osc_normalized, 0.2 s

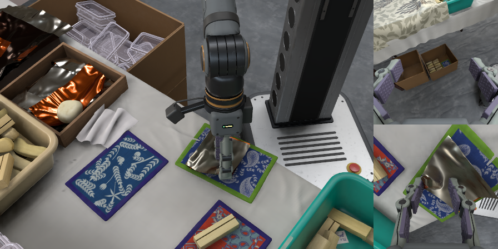R 383 -376 768, 22 -1 -98, -98 1 -22, 44. L 478 321 909, 40 -80 -44, -91 -39 -12, 106. Camera 801 -469 1443, -61 4 -79, 10 99 -3

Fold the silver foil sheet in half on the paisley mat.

[-0.025, -0.001, 0.016, 0.000, -0.148, 0.000, 0.21, 0.000, 0.000, 0.000, 0.000, 0.000, 0.000, -1.00]
